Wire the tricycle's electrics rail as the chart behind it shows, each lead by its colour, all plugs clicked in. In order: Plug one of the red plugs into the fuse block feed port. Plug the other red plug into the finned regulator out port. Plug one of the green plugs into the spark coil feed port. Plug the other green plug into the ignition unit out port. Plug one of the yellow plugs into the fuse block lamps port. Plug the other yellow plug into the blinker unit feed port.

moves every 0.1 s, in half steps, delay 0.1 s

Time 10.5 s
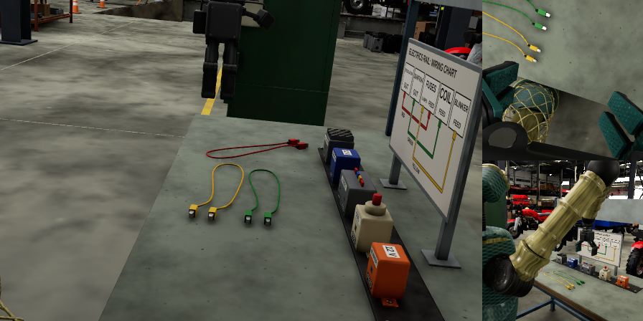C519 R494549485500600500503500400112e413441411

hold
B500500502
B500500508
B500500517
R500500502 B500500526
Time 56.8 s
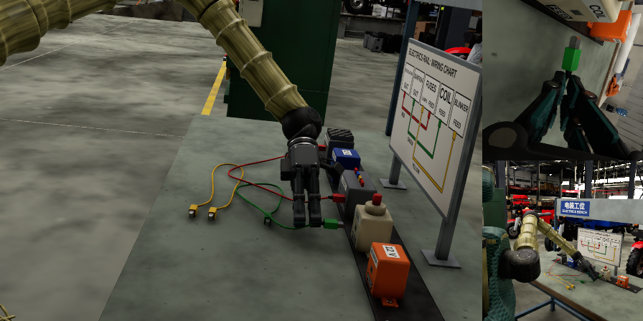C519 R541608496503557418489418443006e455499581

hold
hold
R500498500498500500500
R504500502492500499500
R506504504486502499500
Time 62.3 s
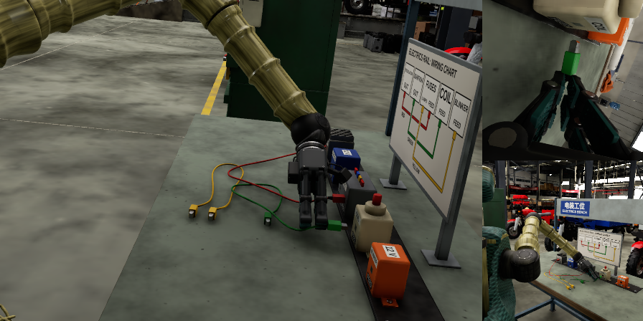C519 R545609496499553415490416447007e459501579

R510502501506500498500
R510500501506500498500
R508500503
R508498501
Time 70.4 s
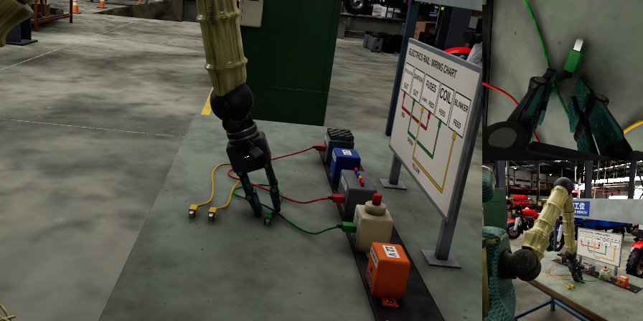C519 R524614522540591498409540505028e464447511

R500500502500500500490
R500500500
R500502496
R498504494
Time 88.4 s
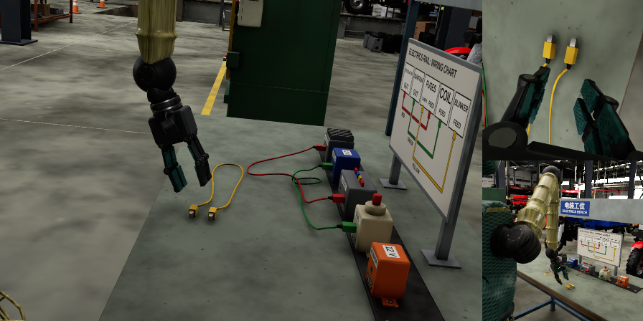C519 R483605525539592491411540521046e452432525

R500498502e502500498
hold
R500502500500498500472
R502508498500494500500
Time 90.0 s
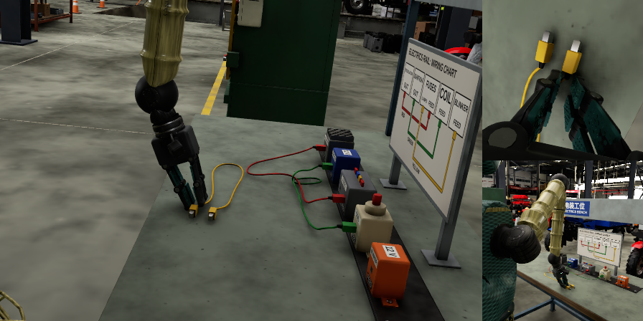C519 R485614524540592495409540511017e463442519

hold
hold
hold
hold
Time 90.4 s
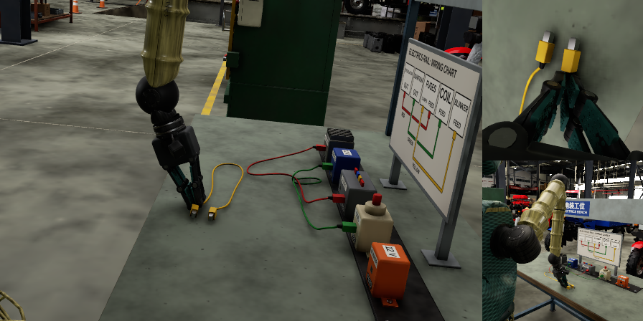C519 R486615524540592495409540511006e463442519

R498494502
R498484502
R500472500
R500466500
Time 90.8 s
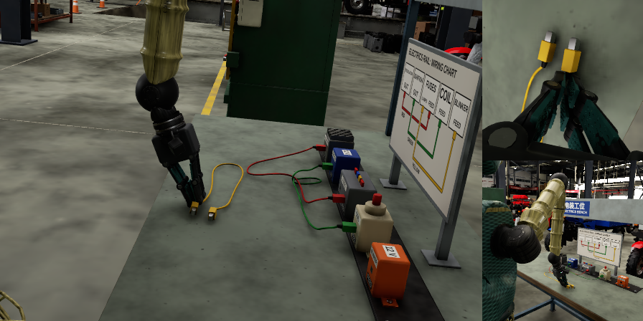C519 R486612524540592495409540511006e462441519

R500472500
R500480500
R500490500
hold
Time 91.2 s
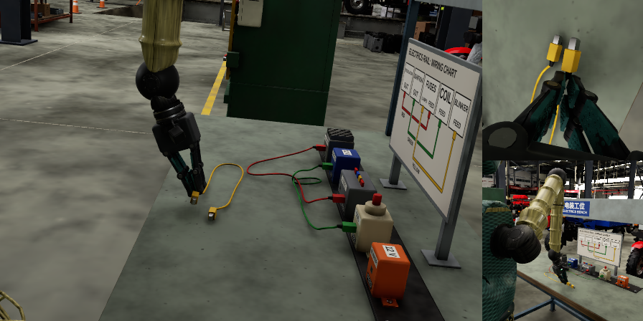C519 R486607524540592495409540511006e458435519

hold
R504490504500490506500
R511480509499478514500
R529476518498464526500
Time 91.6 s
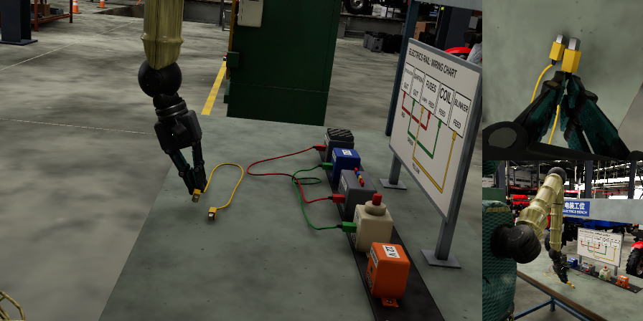C519 R486606524537593497407537506006e457433518

R544478526495452534500
R556484533491444539500
R559490535487442539500
R562494533481440537500e494542568
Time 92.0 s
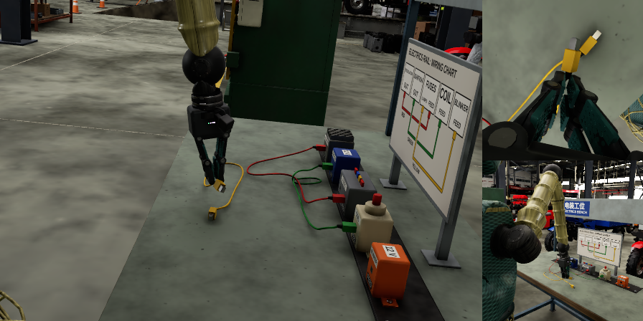C519 R496602530513599501406512470006e451430522

R562498531477440534500e505554563
R562500531473442532500e518562546
R562502531469442530500e534564523
R564504529466442523500e541568513
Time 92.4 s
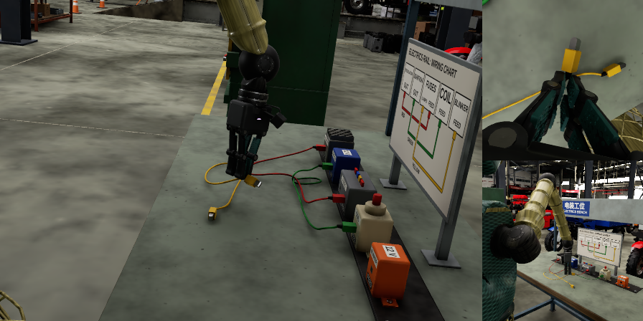C519 R510601537489598484429481432006e453441534

R564506527464442519500e541572511
R564508527461442515500e539576513
R566510527459444511500e537580515
R566512527459452507500e537588515
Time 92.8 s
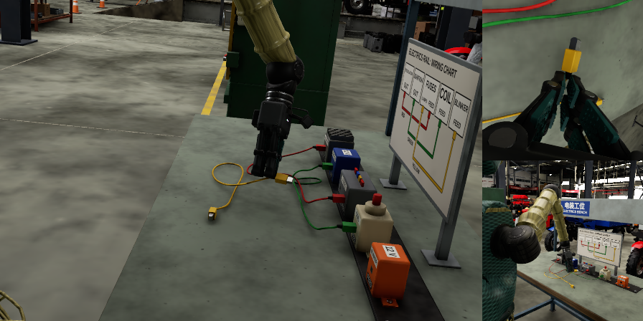C519 R524602543489587452467452419006e462456536

R566516525459462505500e531594517
R562518521462476501500e526606524
R557520517464488499500e522612524
R541520509472496500500e514596519
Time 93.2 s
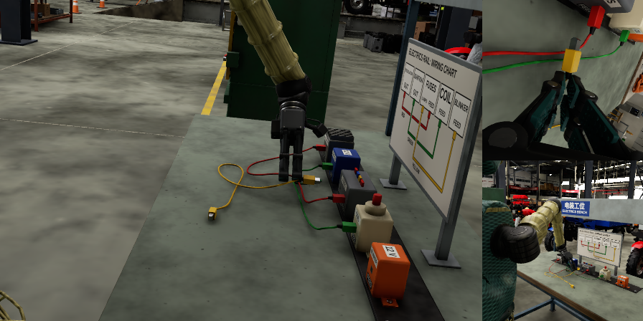C519 R539605548500569428488428431006e469476539

R524516504480500498500e507568513
R508508501e501532508
R500504500
hold
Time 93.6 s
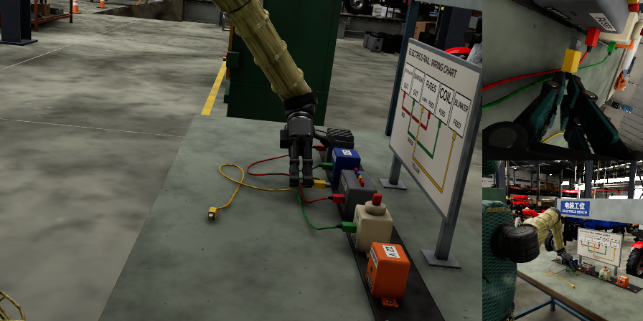C519 R544607548501560420488420441006e472492542

hold
hold
hold
R502500502498500500500
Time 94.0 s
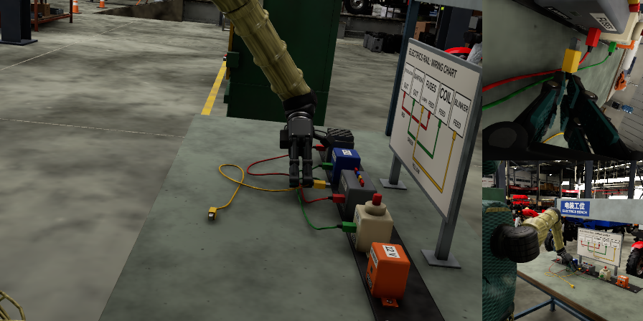C519 R543608548501560420488421440006e472492542

R506502502498498502500
R508504503498498502500
R510504503498498502500
R510504503496496502500
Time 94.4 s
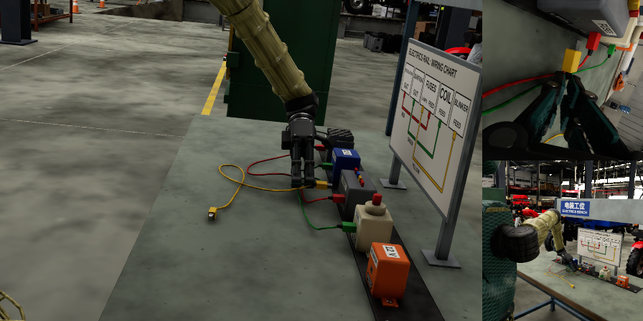C519 R545608549501559419489420441006e472494543

R510502503
R510500501498498500500
R510500501
R510502499
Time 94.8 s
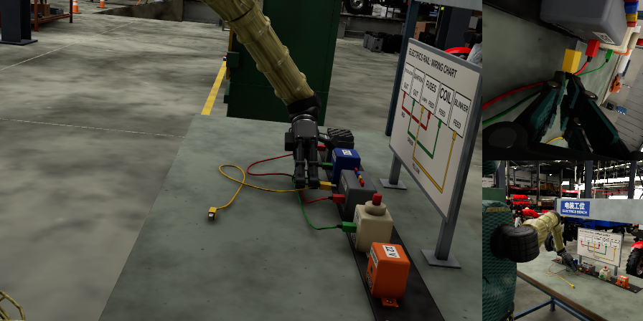C519 R547609549502557418491418443006e472497543

R510500499
R510498501
R510498501498498500500
R510500501490498501500
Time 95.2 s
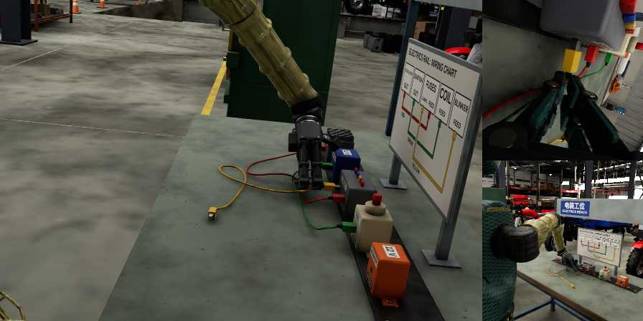C519 R550609549502557418491418443006e472499543

R510502501482500501500
R510502501486500499500
R510502501
R512498499504498500500
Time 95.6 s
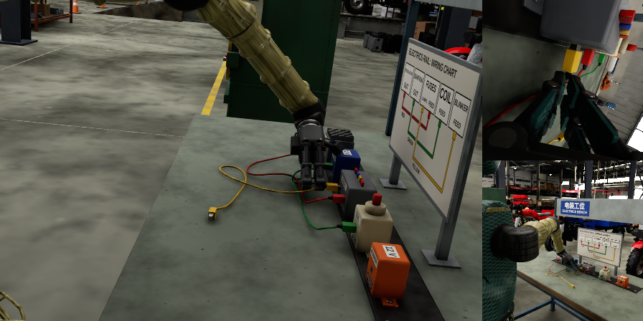C519 R551609550501550413491414450006e472507545

R514498497508498499500
R518498497506498498500
R520498498
hold
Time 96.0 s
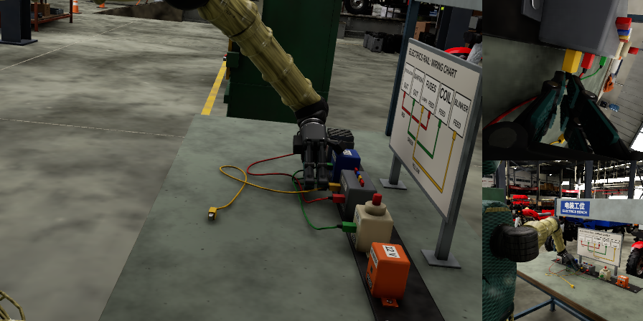C519 R552609549501553415492415447006e472507544

hold
R506498498
R502498498
hold
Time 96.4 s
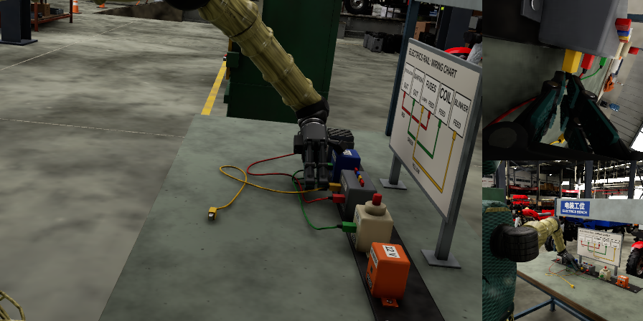C519 R553609549501553415492416447006e473507543

R502498500
hold
hold
R500500500
R500500500500500500500
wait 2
R500500500500500500539
hold
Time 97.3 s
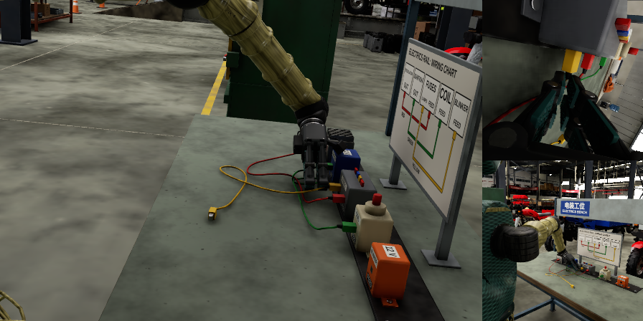C519 R553609549502553415492416447006e472506544

hold
hold
hold
hold
